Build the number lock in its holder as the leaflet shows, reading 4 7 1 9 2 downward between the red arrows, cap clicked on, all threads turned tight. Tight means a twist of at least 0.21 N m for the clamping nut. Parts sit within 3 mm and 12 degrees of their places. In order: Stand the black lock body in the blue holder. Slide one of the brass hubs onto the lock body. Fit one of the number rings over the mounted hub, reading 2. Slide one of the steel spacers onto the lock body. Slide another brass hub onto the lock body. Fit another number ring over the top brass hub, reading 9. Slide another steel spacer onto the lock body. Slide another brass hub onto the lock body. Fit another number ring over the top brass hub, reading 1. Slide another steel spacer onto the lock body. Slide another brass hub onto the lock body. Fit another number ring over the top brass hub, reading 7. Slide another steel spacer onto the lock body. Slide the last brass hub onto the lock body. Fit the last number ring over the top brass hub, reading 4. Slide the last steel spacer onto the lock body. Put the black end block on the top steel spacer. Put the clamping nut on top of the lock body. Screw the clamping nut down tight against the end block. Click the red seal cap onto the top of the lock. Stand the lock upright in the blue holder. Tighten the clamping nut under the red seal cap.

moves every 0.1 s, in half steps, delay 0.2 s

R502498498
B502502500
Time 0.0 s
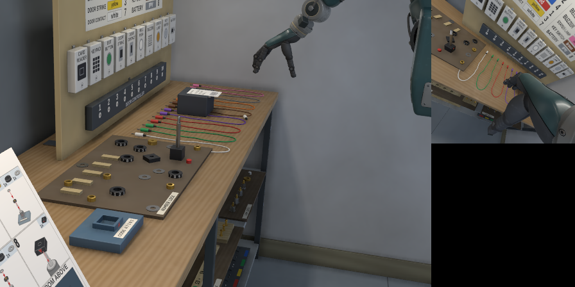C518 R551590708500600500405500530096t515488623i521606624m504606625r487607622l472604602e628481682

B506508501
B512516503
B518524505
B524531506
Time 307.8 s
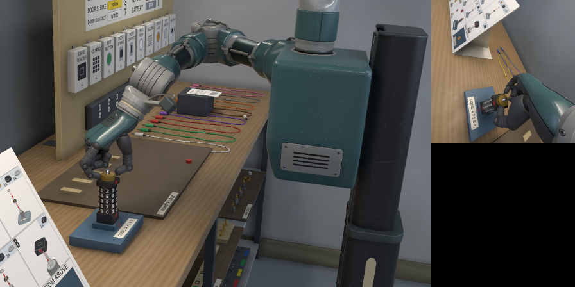C518 R453615537500600501417501444019t517523607i517571608m506543574r490541565l478539559e501555628

R500500498500492502500r500499501
R502498498500474502500
R502498498500450500500
R500498498500432502500
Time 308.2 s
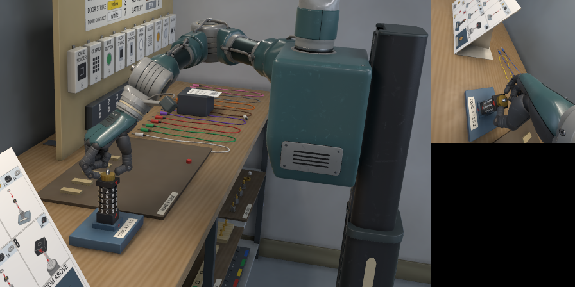C518 R452615537500600500419500442019t517523607i517571608m506543574r490540566l478539559e501555628

R498498498500428502500
R498498498500426504500
R500498496500420502500
R502500496500412502500e471528477
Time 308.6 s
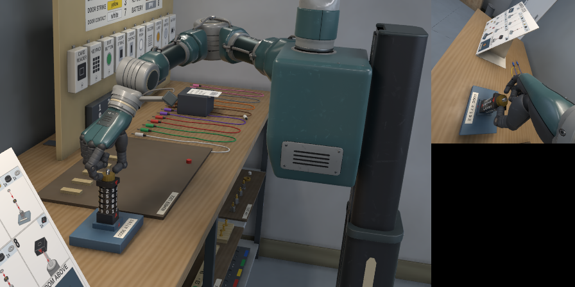C518 R453615537500600501451501413019t517523607i517571608m506543574r490540566l478539559e502554629

R502498494500428502500
R502498496500462502500
R504498498500488500500
hold
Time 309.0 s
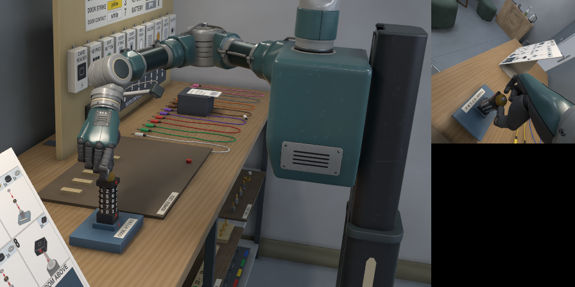C518 R453615537500600500505500400019t517523607i517571608m506543574r490540566l478539559e497558625

hold
R502500498
R504500498
hold
R504500498
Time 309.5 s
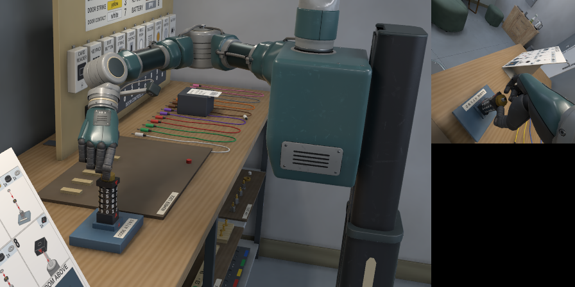C518 R453615537500600500510500401019t517523607i517571608m506543574r490540566l478539559e497559625

hold
hold
R502500498500502500500t500503500i500497500
Rt501508500i501492500
Rt500507500i500496500
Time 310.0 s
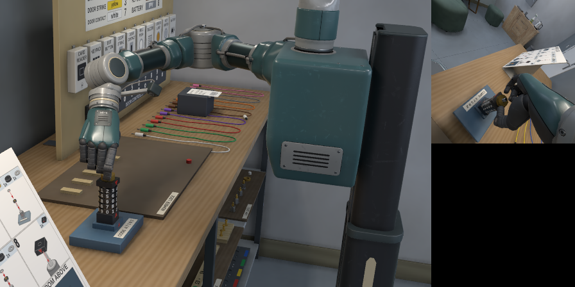C518 R454615537500600500510500401019t517523607i517571608m506543574r490540566l478539559e497559625

Rt500505498i500495498m500500499r500501499l501500499
Rt501513493i502488493m500500497r500500497l501501497
Rt502521489i504480488
R500504498t503523488m500500497r500500497l501500497
